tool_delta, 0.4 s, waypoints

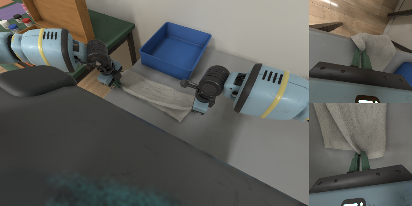R 185 487 249, 3 100 6, 36 -7 93, 8. L -188 486 390, 7 99 14, 42 -15 89, 7. Base. Head 29 60. Camera 505, 0 87 50, 100 0 0

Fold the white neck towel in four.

R500499489502501501501 L499505490503500501501 B500500500 E499500
